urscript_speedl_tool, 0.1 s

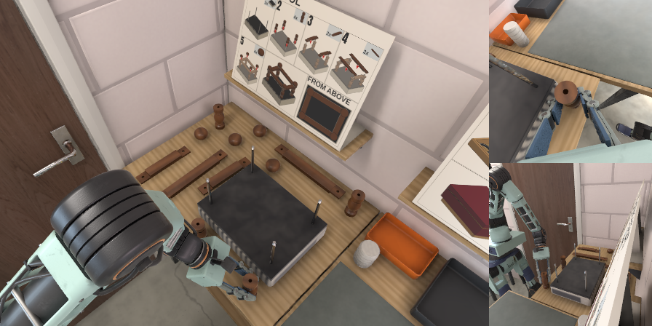R 7 852 272, 60 79 -11, -19 0 -98, 36. Base. Camera 924, 0 79 62, 100 1 0

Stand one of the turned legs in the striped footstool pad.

speedl(in_tool([0.120, -0.014, -0.130, 0.03, 0.02, -0.17]), a=5)
rq_move(207)
set_base([0.000, 0.000, 0.00])
